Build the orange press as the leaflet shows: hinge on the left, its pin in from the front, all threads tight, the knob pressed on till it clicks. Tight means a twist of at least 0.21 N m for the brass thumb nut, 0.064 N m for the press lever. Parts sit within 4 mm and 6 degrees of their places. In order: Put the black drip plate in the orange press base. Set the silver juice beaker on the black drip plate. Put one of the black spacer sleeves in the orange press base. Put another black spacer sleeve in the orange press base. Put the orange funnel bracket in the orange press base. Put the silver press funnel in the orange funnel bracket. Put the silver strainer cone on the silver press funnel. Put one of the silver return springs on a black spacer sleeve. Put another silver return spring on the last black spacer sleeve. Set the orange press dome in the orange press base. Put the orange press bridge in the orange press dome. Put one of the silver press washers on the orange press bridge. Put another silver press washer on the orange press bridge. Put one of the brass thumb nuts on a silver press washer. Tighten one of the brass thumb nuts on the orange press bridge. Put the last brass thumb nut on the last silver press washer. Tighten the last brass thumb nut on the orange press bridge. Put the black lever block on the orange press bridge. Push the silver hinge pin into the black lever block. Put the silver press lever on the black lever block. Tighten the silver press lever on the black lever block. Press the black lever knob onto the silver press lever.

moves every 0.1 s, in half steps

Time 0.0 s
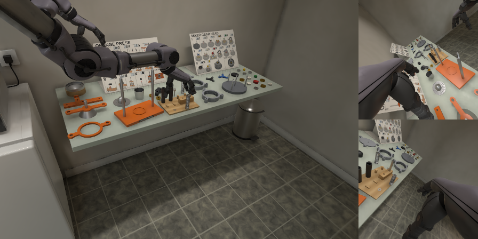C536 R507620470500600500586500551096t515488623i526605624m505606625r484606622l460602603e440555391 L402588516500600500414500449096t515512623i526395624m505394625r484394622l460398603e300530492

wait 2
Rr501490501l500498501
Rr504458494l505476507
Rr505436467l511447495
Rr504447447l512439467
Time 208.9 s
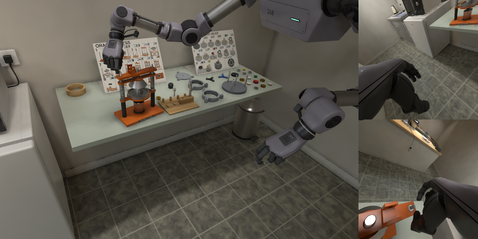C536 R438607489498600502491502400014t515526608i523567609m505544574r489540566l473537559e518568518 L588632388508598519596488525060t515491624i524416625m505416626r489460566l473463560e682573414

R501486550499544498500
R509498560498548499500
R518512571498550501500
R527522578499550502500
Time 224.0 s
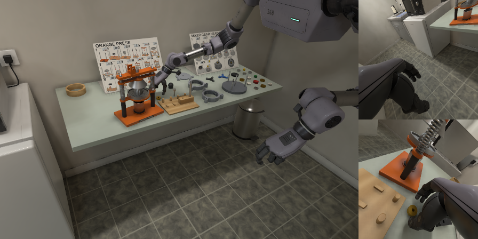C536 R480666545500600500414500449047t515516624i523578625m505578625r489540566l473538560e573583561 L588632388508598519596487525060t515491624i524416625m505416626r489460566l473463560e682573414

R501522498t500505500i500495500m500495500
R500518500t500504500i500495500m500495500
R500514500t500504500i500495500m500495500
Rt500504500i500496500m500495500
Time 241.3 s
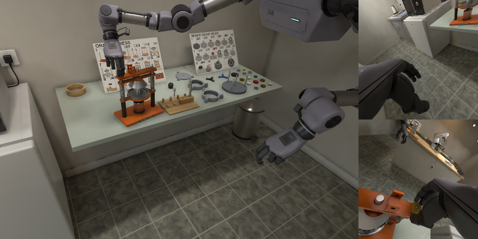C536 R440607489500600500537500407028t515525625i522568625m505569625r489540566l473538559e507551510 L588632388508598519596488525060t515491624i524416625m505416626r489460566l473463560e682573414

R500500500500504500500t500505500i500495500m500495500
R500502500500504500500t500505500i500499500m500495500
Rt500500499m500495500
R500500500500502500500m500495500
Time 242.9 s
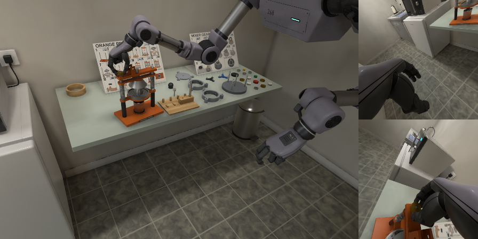C536 R440607489500600499400500494019t514529624i522565625m505561624r488541557l473539552e539585507 L588632388508598519596487525060t515491624i524416625m505416626r489460566l473463560e682573414

R495500495502606501500r500501499l500501498
R495500497502604501500
R495500497502606501500
R495500497502606501500
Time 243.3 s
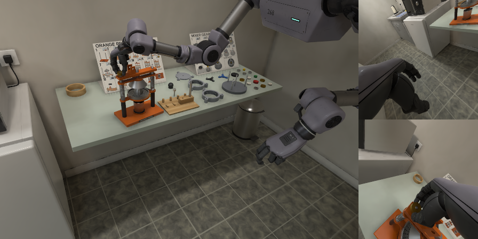C536 R441607489500600499425501566019t513528624i522564625m505561624r488542556l472540551e537581492 L588632388508598519596487525060t515491624i524416625m505416626r489460566l473463560e682573414

R495498497502606501500
R494498498502606501500t507519495r500501499
R492500498502606499500
R494498500502586499500
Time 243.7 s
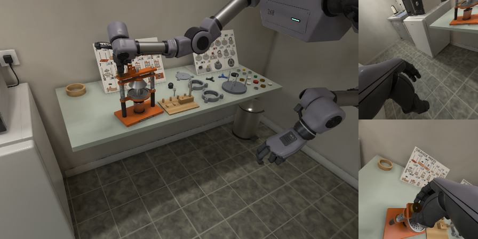C536 R441608489500600500491500600020t512528624i522564625m505562624r488543556l472540551e524566484 L588632388508598519596487525060t515491624i524416625m505416626r489460566l473463560e683573414

R494496500502546501500
hold
Rt508518495
R493498502
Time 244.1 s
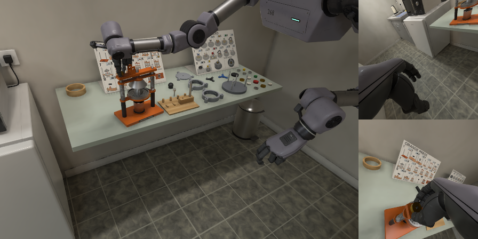C536 R441607489500600500504500600020t513529624i522564625m505562625r488543555l472540551e519559483 L588632388508598519596487525060t515491624i524416625m505416626r489460566l473463560e682573414

Rt505510498i500496499m500497499
R493498502500498500500t500501500i500499500m500499500
R493498502500496500500t499500500i500501500m500501500
Rt500499500
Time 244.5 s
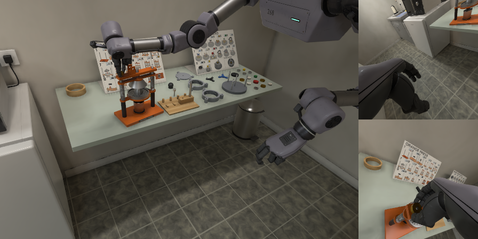C536 R440607489500600500502500600023t512526625i522565625m505563625r488543555l472540551e519559483 L588632388508598519596487525060t515491624i524416625m505416626r489460566l473463560e682573414

R496498501500478500500i500501500m500501500
R496500499500440500500t501500500i500502500m500501500
R499502498500410500500t501497499i500505500m500504499
R502500499502398501500t502496499m500506499r500498504l500499504
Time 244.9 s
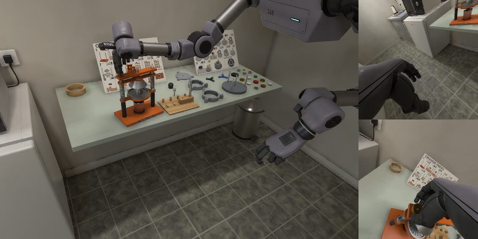C536 R440607489500600499456501590029t513524624i522568625m505566625r488543556l472540551e527570485 L588632388508598519596487525060t515491624i524416625m505416626r489460566l473463560e682573414

R502500501502398501500m500506500r500499505l501498505
R500500500500396500500t502499500m500503501r500500507l501498507
R500500500500396500500r500499506
R500500500499398502500t501501500r500499505l500500503
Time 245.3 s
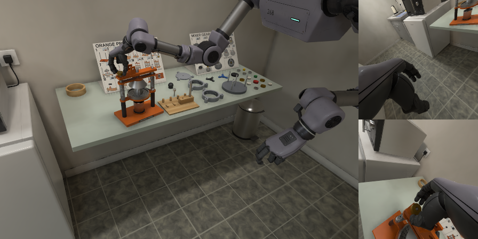C536 R440607489500600500406500535034t515522624i523570625m505571625r489541563l473538558e538582494 L588632388508598519596487525060t515491624i524416625m505416626r489460566l473463560e682573413

R500500500499398502500t500501500r500498503l500500502
R500500500500396500500r500499502
R501500498498398499500
R501500498498398499500
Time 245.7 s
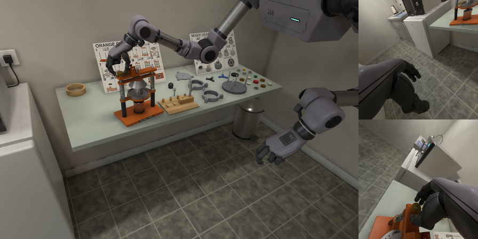C536 R440607489500600501405500470033t515523624i523570625m505571625r489540566l473538559e538585509 L588632388508598520596488525060t515491624i524416625m505416626r489460566l473463560e683573413

R500500500498396499500
R500498500499396498500
R499498502499396498500
R500498500499398498500
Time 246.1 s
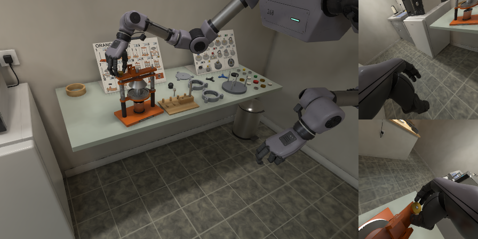C536 R440608489499600502461501408033t515523624i523570625m505571625r489540566l473538559e528577520 L588632388508598519596488525060t515491624i524416625m505416626r489460566l473463560e683573413

R500498500496398499500
R498498499497404497500
R499498502499414498500
R501496498500436500500
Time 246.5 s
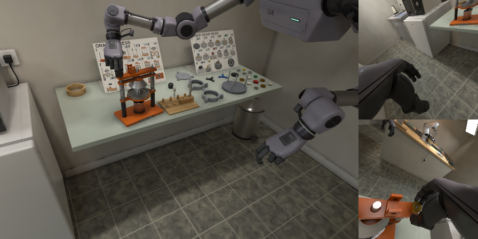C536 R440607489499600500526500403033t515523624i523570625m505571625r489540566l473538559e512559514 L588632388508598519596488525060t515491624i524416625m505416626r489460566l473463560e683573414

R502498499501460498500
R502500499501482498500
hold
hold
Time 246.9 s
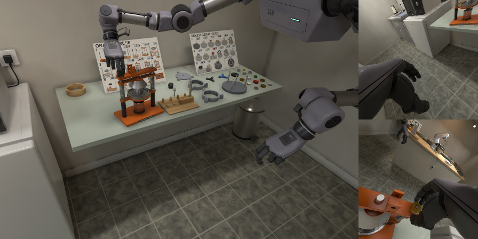C536 R440607489500600500538500407033t515523624i523570625m505571625r489540566l473538559e507551510 L588632388508598519596488525060t515491624i524416625m505416626r489460566l473463560e682573414

hold
Rt500501500i500498500m500498500
R500500500500502500500t500504500i500495500m500495500
R500500500500504500500m500495500
Ri500495500m500495500
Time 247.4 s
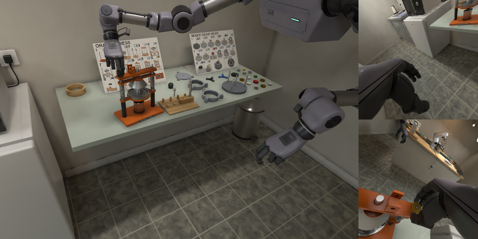C536 R440607489500600500536500407026t515526624i522567626m505566625r489540566l473538559e507552510 L588632388508598519596487525060t515491624i524416625m505416626r489460566l473463560e682573414

R500502500500502500500t500503501i500499500m500495500
R500500500500502500500t500498501m500495500
R499500502500504500500t500501500i500498500m500499500
R499502502500510500500t501507498i500494499m500497498r500500499l500500499
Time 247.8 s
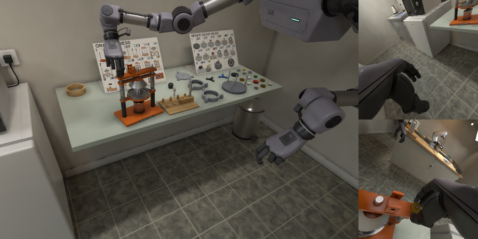C536 R440607489500600500534500406025t515526625i522566626m505564626r489540566l473538559e508553511 L588632388508598519596488525060t515491624i524416625m505416626r489460566l473463560e682573414

R499502502502536501500t501513496i499492498m500494497r500500497l500500497
R499502502500564500500t501516495i499490497m500492496
R500500500500582500500r500500497
R500500500500594500500i499490497r500500497l500500498
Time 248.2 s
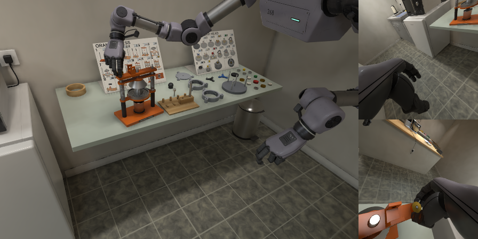C536 R440608489500600501486501401021t514528624i522565626m505563625r489540563l473538557e518567518 L588632388508598519596487525060t515491624i524416625m505416626r489460566l473463560e682573413

R498500499498602501500t502514496l500500498
R498500499498604501500r500500497l500500498
R498500499499606502500m500494498r500501497l500500498
R498500499499604502500
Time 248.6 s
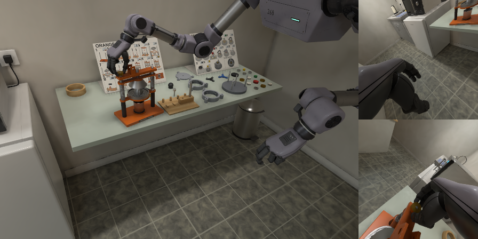C536 R440608489500600500420500440021t514527624i522565625m505562624r489540559l473538554e533581518 L588632388508598519596487525060t515491624i524416625m505416626r489460566l473463560e682573414

R498500499500604500500r500501497l500501498
R498500499500604500500
R497500497502606501500
R497500497502606501500t503516496r500501499l500501499
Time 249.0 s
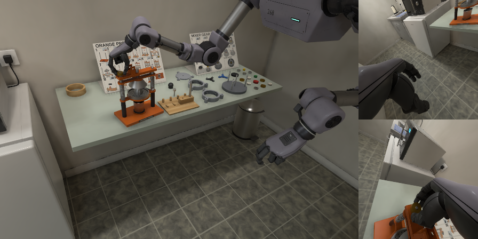C536 R440608489500600499400500504021t514527624i522564625m505561624r488541557l473538552e540585503 L588632388508598519596487525060t515491624i524416625m505416626r489460566l473463560e682573414

R497498497502604501500
R498498499502604499500
R496498499502606499500t505517496i499493498m500496499r500501500l500501499
R496498499502604499500
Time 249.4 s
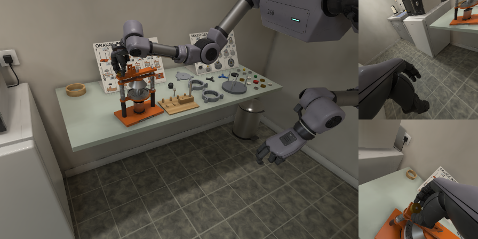C536 R440608489500600499439500579021t513526624i522563625m505562625r488542556l472540551e535578490 L588632388508598519596487525060t515491624i524416625m505416626r489460566l473463560e682573414

R496498499500606500500
R496498499500606500500
R496498499501586498500
R496498499501544498500
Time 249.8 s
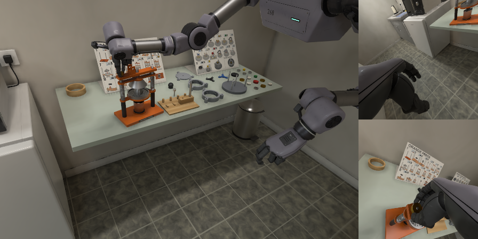C536 R440608489499600500501500600021t513527624i522563625m505563625r488543556l472540551e521562483 L588632388508598519596488525060t515491624i524416625m505416626r489460566l473463560e682573414

R496498499501512498500
hold
R496498501
Rt504509498i500496499m500496499
Rt500501500i500499500m500499500
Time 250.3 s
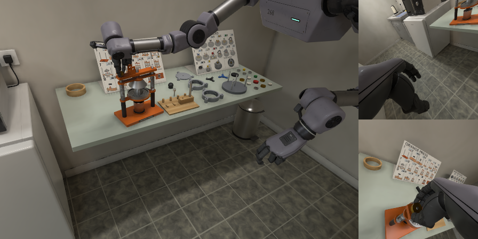C536 R440608489499600500503500600021t513527624i522564625m505563625r488543556l472540551e519559483 L588632388508598519596487525060t515491624i524416625m505416626r489460566l473463560e682573414

R496498501500498500500t500499500i500501500m500501500
R496498499500496500500
R498498499501478498500t501500500i500502500m500501500
R501500498501440498500t501500500
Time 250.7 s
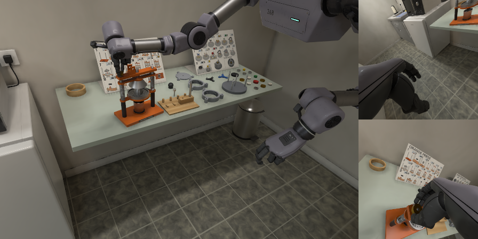C536 R439607489500600500490500600025t513525624i522565625m505565626r488543556l472540551e520561483 L588632388508598519596488525060t515491624i524416625m505416626r489460566l473463560e682573414

R502502499501408498500t500496499i500505500m500504499
R504504499500398500500t500495500
R500502500500398500500
R500500500500398500500t500499500m500503500r500499503l500499502
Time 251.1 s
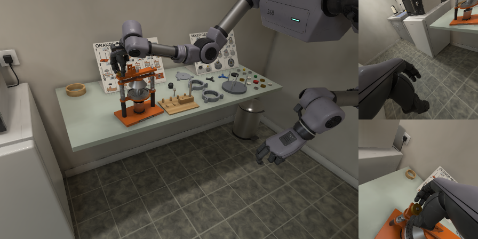C536 R440608489500600500426500567034t513521624i522569625m505569625r488543556l472540551e534577489 L588632388508598519596487525060t515491624i524416625m505416626r489460566l473463560e682573413

R500500500500396500500t501502500i500501500r500498506l501498505
R502500501500396500500r500497507l501498506
R502500501500396500500r500499506l500499505
R500500500498398501500t501501500r500500504l500500504
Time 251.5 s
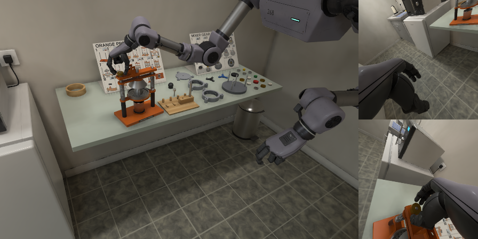C536 R440608489500600501400500497033t514523624i523570625m505571625r489540564l473538557e540585501 L588632388508598520596487525060t515491624i524416625m505416626r489460566l473463560e683573413

R501500498498398499500
R501500498498396499500
R500498500498396499500
R499498502498398499500r500499501
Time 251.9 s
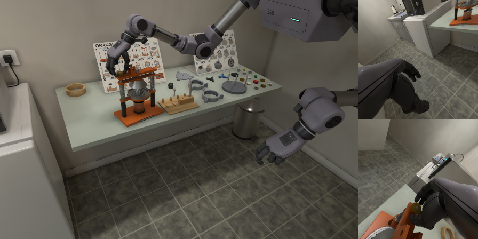C536 R440608489499600501429500430033t515523624i523570625m505571625r489541565l473538559e534582517 L588632388508598520596488525060t515491624i524416625m505416626r489460566l473463560e683573413

R500498500499396498500
R500498500499396498500
R500498500499398498500
R499498502499402498500
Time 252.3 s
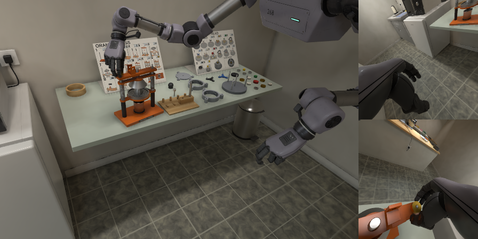C536 R440608489499600501496501400033t515523624i523570625m505571625r489540566l473538559e520569519 L588632388508598519596488525060t515491624i524416625m505416626r489460566l473463560e683573414

R500498500499412498500
R501498498499434498500
R502498499499460498500
R502498499500482500500
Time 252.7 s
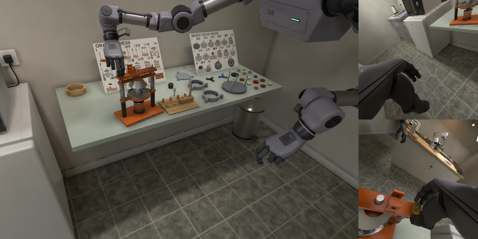C536 R440608489500600500538500407033t515523624i523570625m505571625r489540566l473538559e507552510 L588632388508598519596488525060t515491624i524416625m505416626r489460566l473463560e682573414

hold
hold
hold
Rt500502500i500498500m500498500
R500500500500502500500t500504500i500495500m500496500
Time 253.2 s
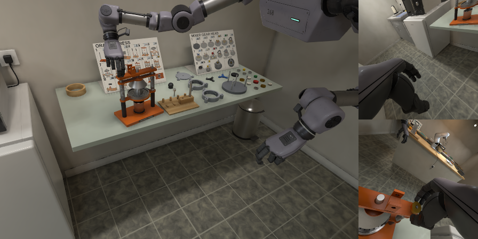C536 R440607489499600500538500407033t515523624i523570625m505571625r489540566l473538559e507551510 L588632388508598519596488525060t515491624i524416625m505416626r489460566l473463560e682573414

Rt500504500m500496500
R500500500500504500500t500504500i500495500m500496500
Rt500504500i500499500m500496500
R500500500500504500500t500499500m500496500
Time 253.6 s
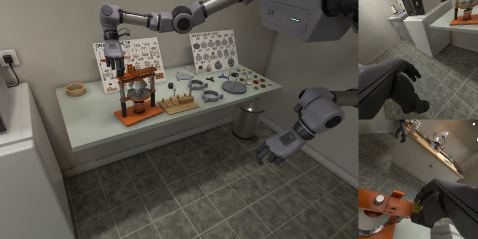C536 R440607489499600500536500407025t515527624i522566626m505566625r489540566l473538559e508553511 L588632388508598519596488525060t515491624i524416625m505416626r489460566l473463560e682573414

R500500500i500501500m500496500
R500502500500508500500t501501500i500498500m500501500
R499502502500534500500t501509499i500495499m500498499r500501499
R499502502500562500500t501514497i499493498m500495498r500500497l500500497
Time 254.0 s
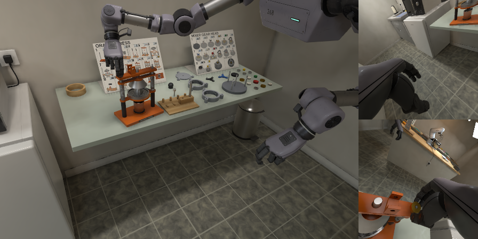C536 R440607489499600500524501403024t515527624i522567626m505564625r489540566l473538559e511558513 L588632388508598519596488525060t515491624i524416625m505416626r489460566l473463560e682573414

R502502501498578499500t501512497m500495498
R501502498498592499500t502512497i499492498m500494498r500500497
R501502498498602499500t502514496i499491498r500500497l500500498
R501500498498604501500t503515495i499490497m500494497r500500497l500500498
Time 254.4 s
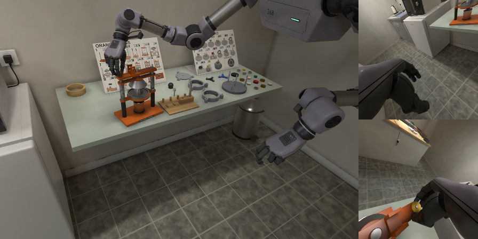C536 R440608489500600501461501408021t514528624i522566625m505563625r489540562l473538556e525574520 L588632388508598519596487525060t515491624i524416625m505416626r489460566l473463560e682573413

R501500498499608502500t503517495r500500497l500500498
R499500496499606502500r500500497l500501498
R499500496499606502500l500501498
R499500496499606502500m500495498r500501497l500501498
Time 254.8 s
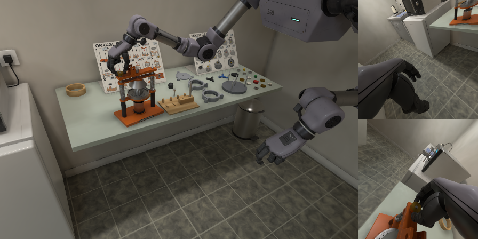C536 R440608489500600500407500463021t514528624i522565625m505562624r489540559l473539553e538584512 L588632389508598519596487525060t515491624i524416625m505416626r489460566l473463560e682573414

R497500495500606500500
R497498497500604500500
R495498497502608501500m500496499r500501499l500501499
R495498497502606501500
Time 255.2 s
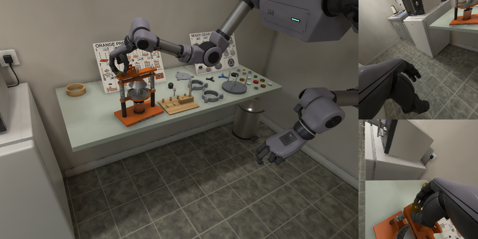C536 R441608489501600499408501539021t513527624i522564625m505562624r488541556l472539552e539583496 L588632388508598519596487525060t515491624i524416625m505416626r489460566l473463560e682573414

R495498497502606501500
R495498497502606501500t505518495i499493498r500501499
R494498498502604501500
R494498498502604501500
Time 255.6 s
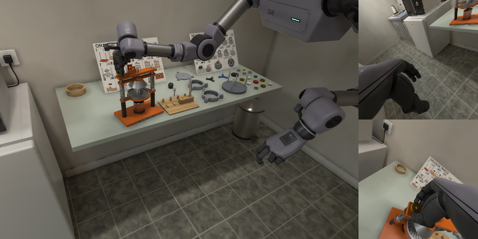C536 R441608489500600499462501592021t512527624i522564625m505563624r488542555l472540551e529571486 L588632388508598519596487525060t515491624i524416625m505416626r489460566l473463560e682573414

R494498498502590501500t507519495m500495498l500500499
R494498500502552501500
hold
hold
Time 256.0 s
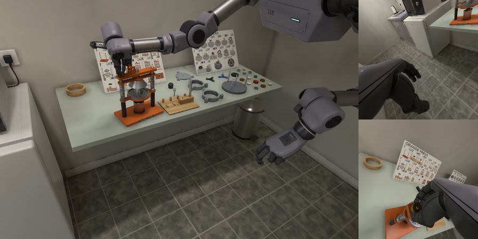C536 R440608489500600500503500600021t514528624i522564625m505564625r488543555l472540551e519559483 L588632388508598519596487525060t515491624i524416625m505416626r489460566l473463560e682573414

hold
Rt503511497i500496499m500496498
R496498501500498500500t500502500i500499500m500499500
R496498501500496500500t500499500i500501500m500501500
R496498501500490500500
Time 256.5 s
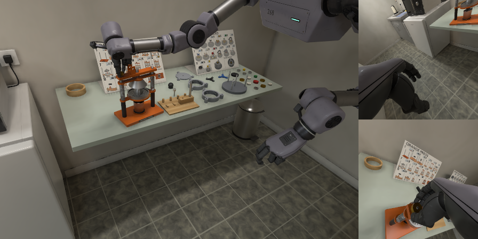C536 R440608489500600500502500600023t514527625i522564625m505565625r488543555l472540550e519559483 L588632388508598519596487525060t515491624i524416625m505416626r489460566l473463560e682573414

R498498499500456500500t501500500i500501500m500501500
R500500500500418500500t501500500i500502500m500501500
R504502501502402501500t500496500i500504500m500504500
R502500501502398501500
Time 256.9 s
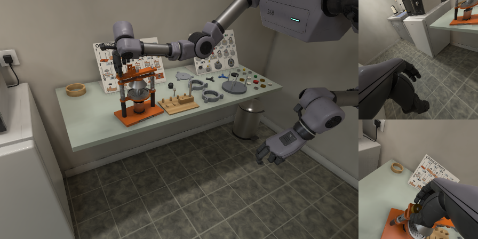C536 R440608489500600499453501588027t515524625i522566625m505567625r488543555l472540550e530573486 L588632388508598519596487525060t515491624i524416625m505416626r489460566l473463560e682573413

R500500500502400501500t499497499
R500500500500396500500t500499499i500501500r500499503l500499503
R500500500499396502500i500501500m500501500r500498506l501498505
R500500500499398502500t500501500i500501500r500497507l501498507
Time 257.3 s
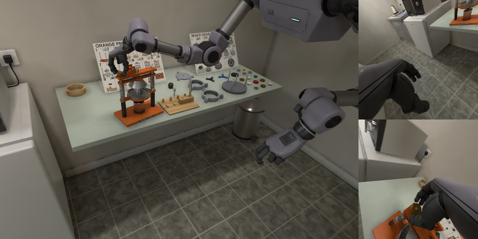C536 R440608489500600500405500532032t515522624i522569625m505570625r488541558l473539553e539583496 L588632388508598519596487525060t515491624i524416625m505416626r489460566l473463560e682573413

R501500498500398500500i500501500r500498506
R501500498498398499500r500500505l500500504
R500498500498396499500l500500502
R502498501498396499500
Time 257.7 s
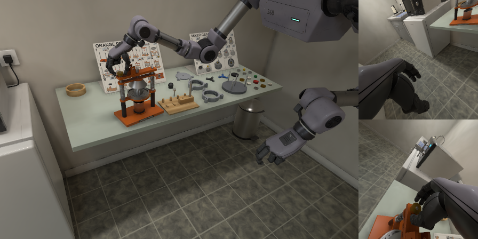C536 R440608489500600501409500458033t515523624i523570625m505570625r489540565l473538559e537584512 L588632388508598520596487525060t515491624i524416625m505416626r489460566l473463560e683573413

R500498500498398499500r500500501
R500500500498398499500i500501500
R500498500499398498500
R500498500499398498500
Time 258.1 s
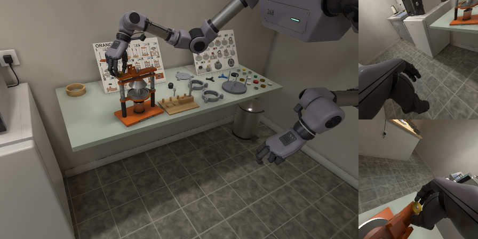C536 R440608489499600502463501407033t515523624i523571625m505570625r489540566l473538559e525575520 L588632388508598519596488525060t515491624i524416625m505416626r489460566l473463560e683573413

R498496499497402497500
R500498500499406498500
R501498498498426499500
R501498498499448498500
